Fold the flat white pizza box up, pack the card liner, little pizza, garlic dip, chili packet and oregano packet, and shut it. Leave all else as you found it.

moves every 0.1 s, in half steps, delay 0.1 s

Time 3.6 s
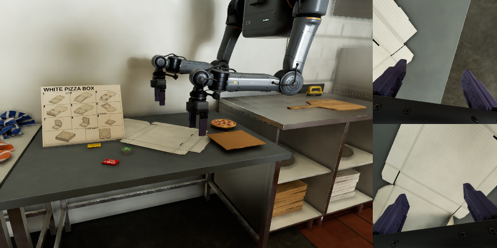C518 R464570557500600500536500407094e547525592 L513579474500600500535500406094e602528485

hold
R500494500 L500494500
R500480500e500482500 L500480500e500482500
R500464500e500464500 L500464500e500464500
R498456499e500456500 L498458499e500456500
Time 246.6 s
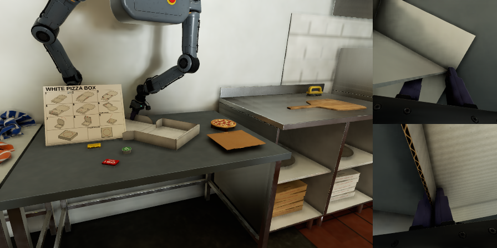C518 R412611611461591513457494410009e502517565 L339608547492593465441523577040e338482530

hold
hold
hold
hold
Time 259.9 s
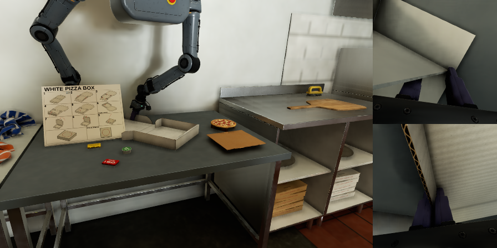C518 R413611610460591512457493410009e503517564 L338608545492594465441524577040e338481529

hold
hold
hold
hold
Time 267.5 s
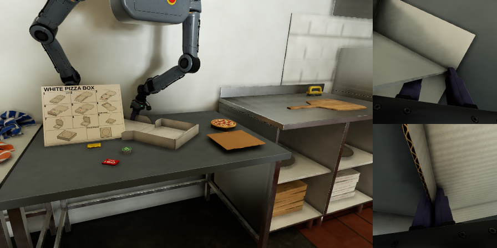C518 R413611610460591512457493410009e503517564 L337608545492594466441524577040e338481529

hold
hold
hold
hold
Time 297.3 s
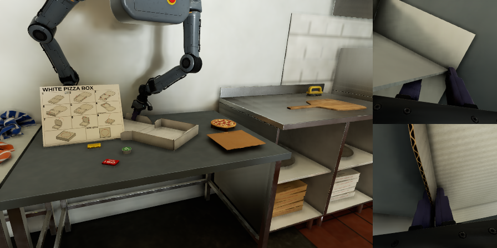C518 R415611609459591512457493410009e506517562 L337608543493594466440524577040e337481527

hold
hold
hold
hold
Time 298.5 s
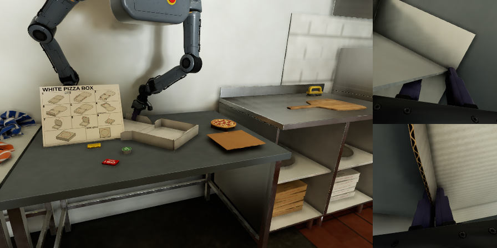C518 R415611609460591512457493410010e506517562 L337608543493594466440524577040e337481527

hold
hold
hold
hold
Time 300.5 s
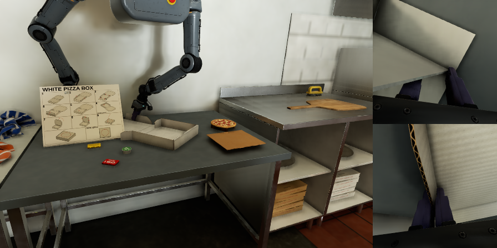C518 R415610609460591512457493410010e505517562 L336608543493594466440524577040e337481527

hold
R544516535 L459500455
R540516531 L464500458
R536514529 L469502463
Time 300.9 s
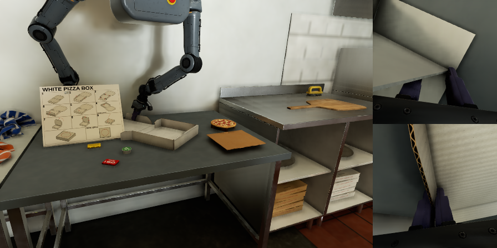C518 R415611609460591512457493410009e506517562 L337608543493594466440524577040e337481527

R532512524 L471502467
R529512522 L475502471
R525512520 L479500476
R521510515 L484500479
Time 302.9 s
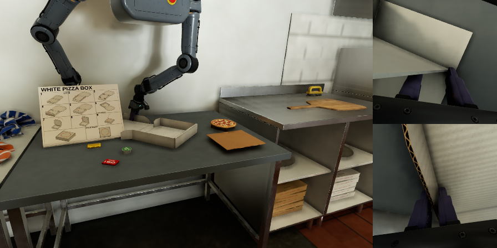C518 R410611611468593516455499411016e499517566 L335608541487591462441524577040e338482529

R477508512
R494512506
hold
R503514502
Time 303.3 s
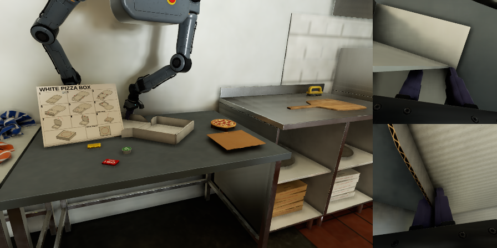C518 R404611614469594515456500410009e492517570 L335608541486591462442524578041e338482529

R503516502
R503520502
hold
hold
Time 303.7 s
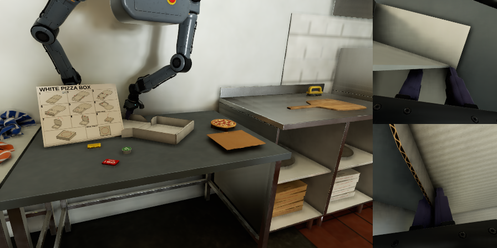C518 R403611614468594515457500410008e492517570 L335608541486591462442524578041e338482529

hold
hold
hold
hold
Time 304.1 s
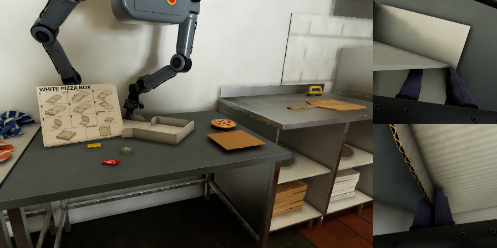C518 R403611614468594515457500410008e492517570 L335608541486591462442524578041e338482529

hold
hold
R505520499
R515520490500506500500
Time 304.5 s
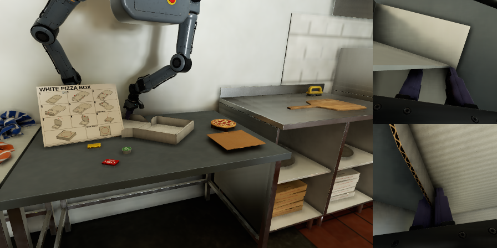C518 R403611614468594515457500410008e492517570 L335608541486591462442524578040e338482529

R528518477502506501500
R538518467
R540516463501506503500
R539516465501506503500
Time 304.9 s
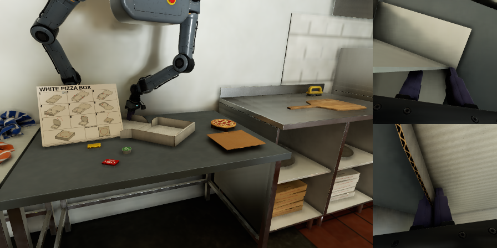C518 R407611610468593516457501410007e496517567 L335608542486591462442524578040e338482529

R538514467502506504500
R530514473
R520514482502502504500
R513514489
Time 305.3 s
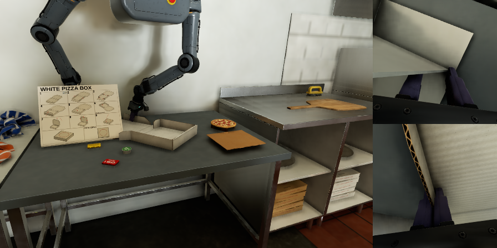C518 R413611606467593518454501411007e502517562 L335608541487591461442524578040e338482529

hold
hold
hold
hold
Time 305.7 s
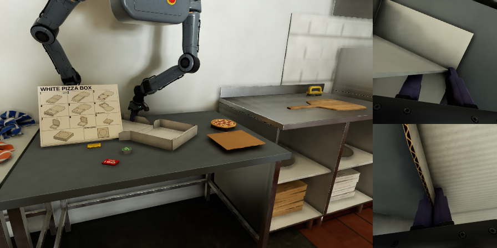C518 R413611605467593518454501411007e503517562 L335608542487591462442524578040e338482529

hold
R509508493499500502519
R505502496
R503502499498498499500
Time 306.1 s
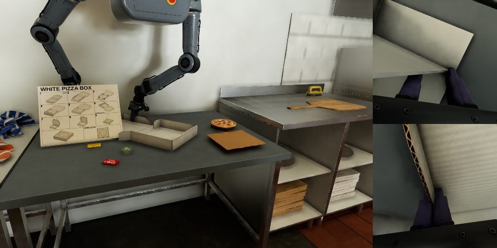C518 R413611605466592518454500411007e503517562 L335608541487591462442524578040e338482529

R498504503497498498500
R480502514497498498500
R457502521
R445502526
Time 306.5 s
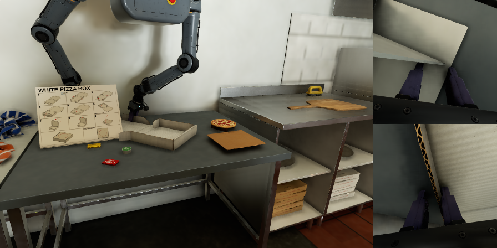C518 R412611606467593516455499411026e501517563 L335608541487591461442524578040e338482529

R451502524
R472502516
hold
hold
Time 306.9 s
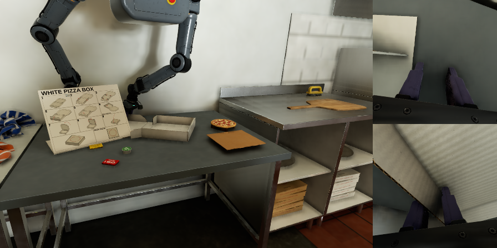C518 R402611611467593515455499411026e492517568 L335608541486591461442524578040e338482529

hold
hold
hold
hold
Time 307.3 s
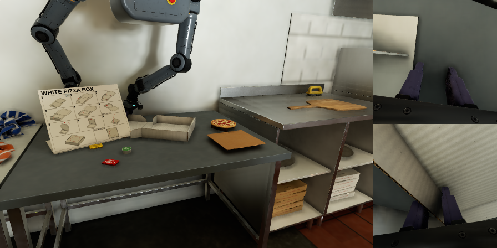C518 R402611611467593515455499411026e492517568 L335608541486591461442524578040e338482529

hold
hold
R477506488503496499474
R451508473504490500500
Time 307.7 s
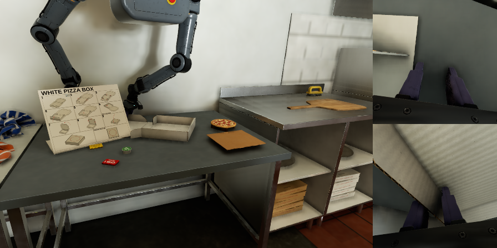C518 R402611611467593515455499411026e492517568 L335608541487591461442524578040e338482529

R438510463502488501500
R445512463502490501500
R469514477502496501500
hold
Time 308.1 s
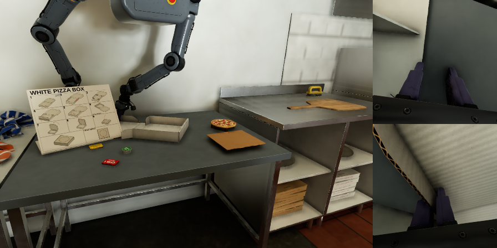C518 R389611605465592514464500407010e483516570 L335608541486591461442524578040e338482529

R504514498501502498500
hold
R505516499e497500512
R505520499e497500517
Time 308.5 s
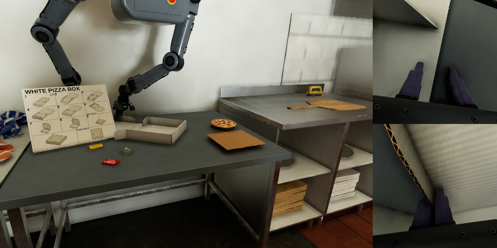C518 R388611604464592514465500406009e482515571 L335608541487591461442524578040e338482529

R505524499
R505526499
hold
R505528499
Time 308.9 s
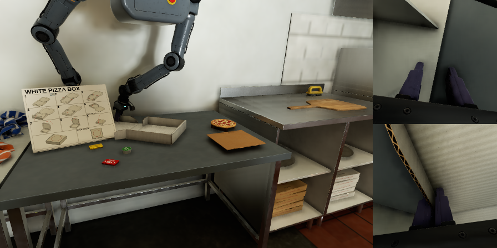C518 R388611604464592514465501406009e483516572 L335608541487591461442524578040e339482529

hold
hold
hold
hold
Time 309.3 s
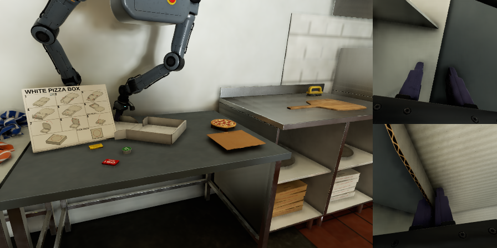C518 R388611604464592514465501406009e483516572 L335608541487591461442524578040e339482529

hold
hold
hold
hold
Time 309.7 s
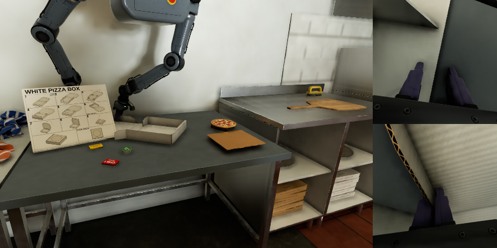C518 R388611604464592514465501406009e483516572 L335608541487591461442524578040e339482529

R505520499 L503496514
R508514498500502500500 L509494531
R518512501498492499500 L511492539
R530510504498486499500 L511494532
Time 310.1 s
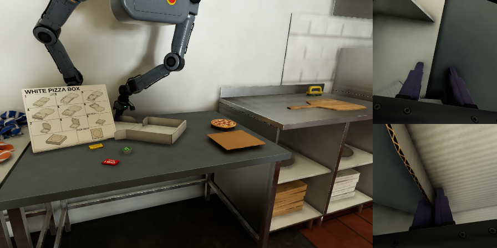C518 R388611604464592513467500406008e483516572 L336607546487591462442524578040e340483531

R541510506500494500500 L510498522
R545510503500502500500
R550510502500510500500
R555510502501514498500
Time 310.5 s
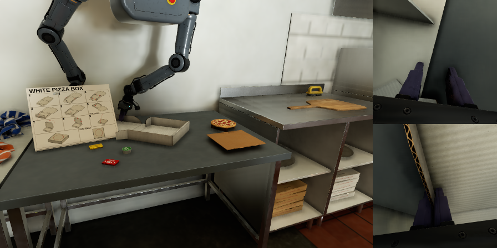C518 R396611605463592511469499405007e490517572 L338607550487591461442524578040e342483535

R558510504501514498500
R561510504501512498500
R561510504501512498500
R558510504500512500500
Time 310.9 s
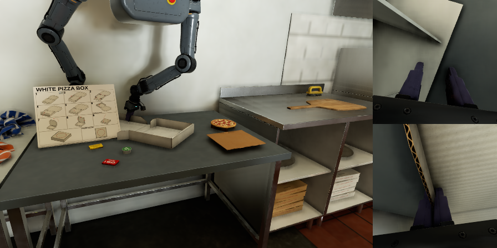C518 R407611606465592515458499409007e499517568 L338607550487591461442524578040e342483535

R552510503500512500500
R546510502501508498500
R535510500501504498500
R528510500
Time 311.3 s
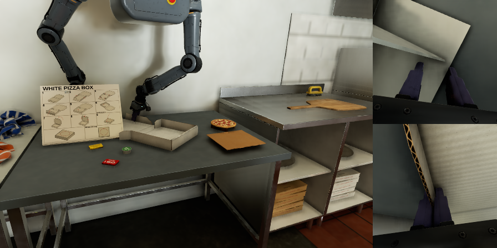C518 R416611607466592518451499413007e506517564 L338607550487591461442524578040e342483535

hold
hold
hold
R508510498
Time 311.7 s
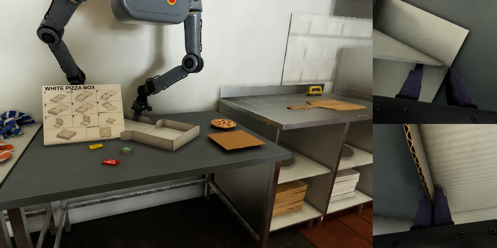C518 R418611607466592518451499413007e508517564 L338607550486591461442524578040e342483535

hold
hold
hold
hold
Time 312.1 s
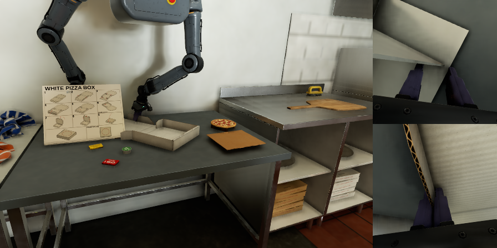C518 R418611607466592518451499413007e508517564 L338607550486591461442524578040e342483535

hold
hold
R508508498501498498520
R508504498499498497500
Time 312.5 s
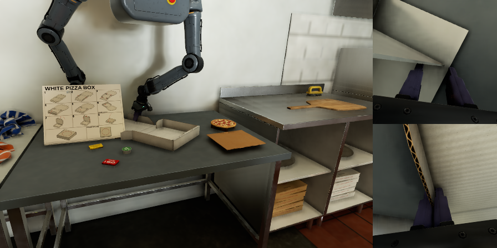C518 R418611607466592518451499413007e508517564 L338607550486591461442524578040e342483535

R509500501497500493500
R507494500 L508504495
R503488499 L511508490501498498500
R496488500 L504508486
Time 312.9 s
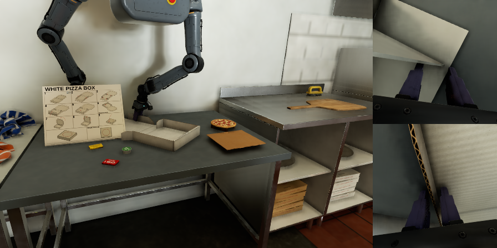C518 R419610608469593517451500413027e508517564 L339607549487591462442524578040e342483535

R491490504 L495506488e497494498
R473494514 L497504493e497496501
R458498524
R451500527
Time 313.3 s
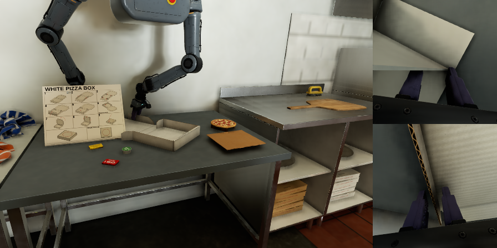C518 R417609609469594517451500413027e507517565 L339608547488592462441524577040e341483534

R457500526
R475500515 L500500500
R492500505
hold
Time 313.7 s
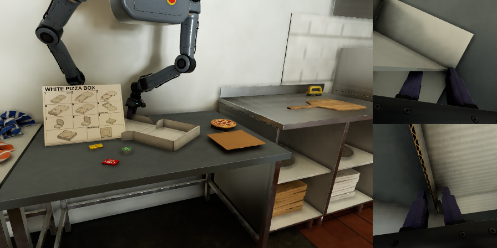C518 R408609614469594517451500413027e498518569 L338608547487592462441524577040e341483534

hold
hold
hold
hold
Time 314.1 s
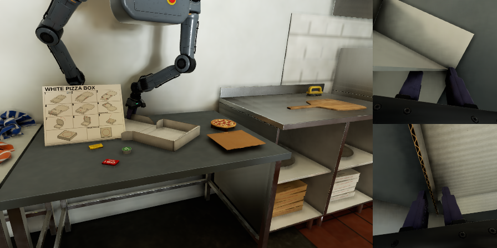C518 R408609614469594517451500413027e498518569 L338608547488592462441524577040e341483534

hold
hold
R499508502501500503474
R498514503502500504500
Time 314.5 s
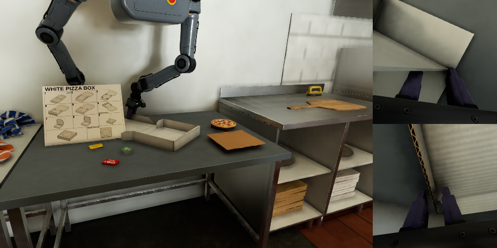C518 R408609614469593517451500413027e498518569 L338608547488592462441524577040e341483534

R498510503
R499506502
R499504502
hold
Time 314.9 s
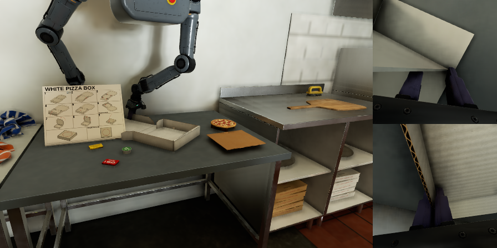C518 R407611614467593518451500413007e497518570 L338608547488592462441524577040e341483534

R502504501
R502506501
R502508501
R502510501502500501500
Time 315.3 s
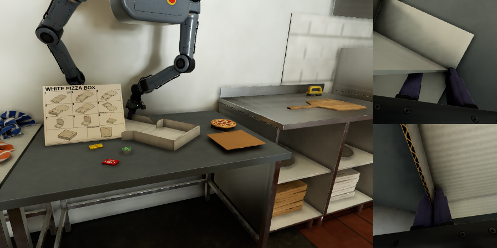C518 R407611614467593518451500413007e497518570 L338608547488592462441524577040e341483534

hold
hold
hold
hold
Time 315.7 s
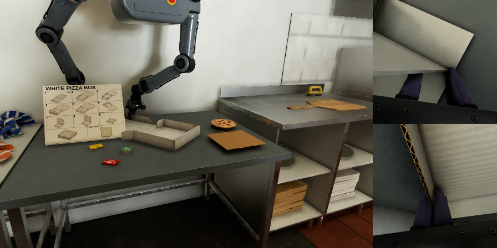C518 R407611614467593518451500413007e497518570 L338608547488592462441524577040e341483534

hold
hold
hold
R506510501 L498500499
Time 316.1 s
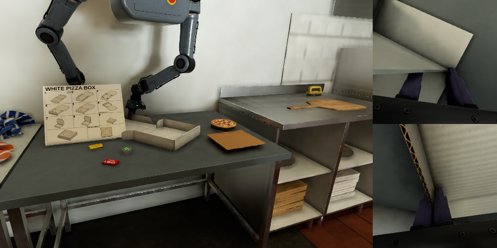C518 R407611615467592518451500413007e497518570 L338608547488592462441524577040e341483534

R507510504 L498500496
R509510505 L498500496
R510510506 L496500495
L494500494
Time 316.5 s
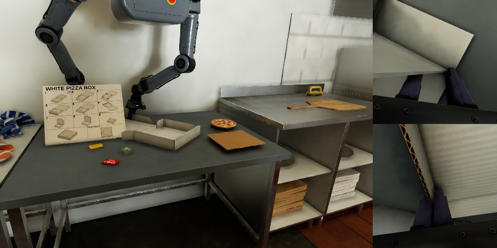C518 R407611615466592518451499413007e497518570 L338608547488592462441524577040e341483533

R512510507 L492500493
R514510508 L491500492
R514512511 L489500491
R516512512 L488500488
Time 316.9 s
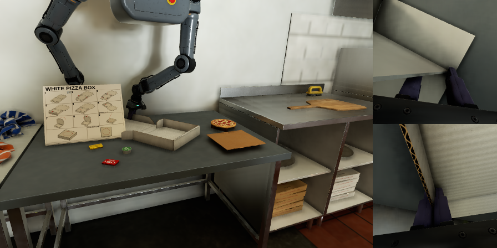C518 R407611615466592518451498413007e498518570 L338608547489592462441524577041e340483533

L487500487
hold
L488500486498502503500
hold
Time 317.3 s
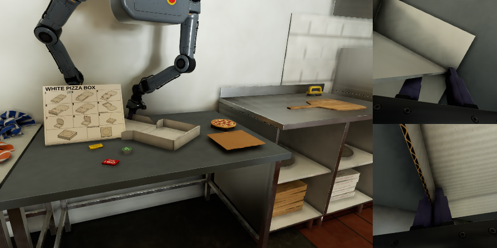C518 R407611615465592517451498413007e498518570 L338608547489592463441524577040e340482533

R517512510
hold
hold
hold
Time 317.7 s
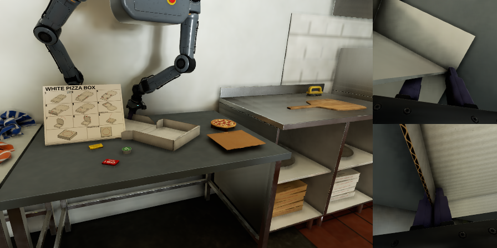C518 R407611615465592517451498413007e498518570 L338608547489592463441523577040e340482532

L487500483
R519512511 L486500480
L483500478
R522512511 L482500475
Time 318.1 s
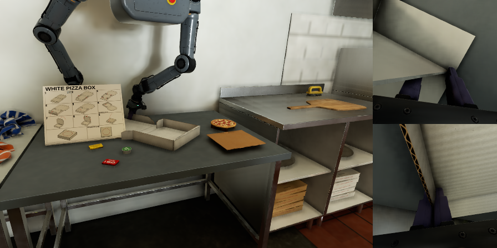C518 R407611615465592517451498413007e498518570 L338608547489593464441523577040e339482532

R522514511 L480500472
R523514512 L479502469
L477502468
R525514513 L477502465
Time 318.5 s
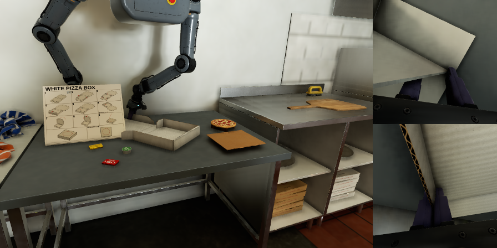C518 R407611615464592517451497413007e498518570 L338608547490593465441523577040e339482531

L473502463
R527516514 L473502463
L475502464
R529516517
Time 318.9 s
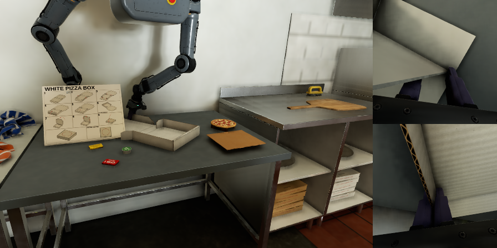C518 R407611614464592516451496413008e498518569 L338608546491593465440523577040e338482530

hold
hold
hold
hold
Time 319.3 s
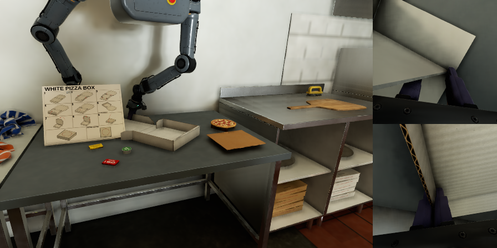C518 R407611614464592516452496413008e498518569 L338608546491593465440523577040e338482530

hold
hold
hold
L475502464
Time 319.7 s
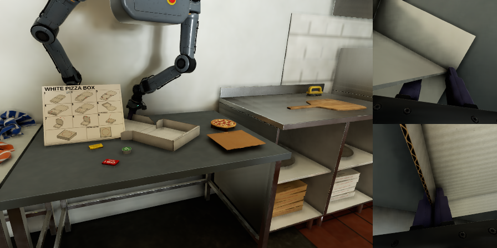C518 R407611614463592516452496413008e498518569 L338608546491593465440523577040e338482530

L473502463
R531516518 L472502460
R532516517 L471502459
L470502457
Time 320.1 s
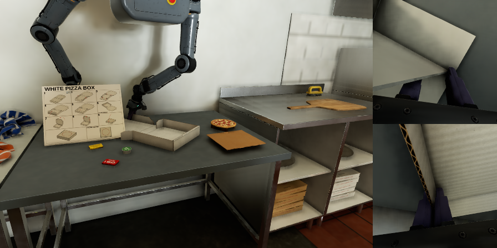C518 R407611614463591516452496413008e498518569 L338608545491593465440523577040e338481529

R534518518 L470502457
L470502457
L468502456
R536518521 L468502453
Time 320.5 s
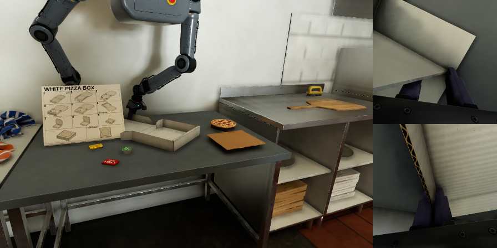C518 R407611614463591516452495413008e498518569 L338608545491594466440523577040e337481529

R536518521 L468502453
R536518521 L468502453
hold
hold
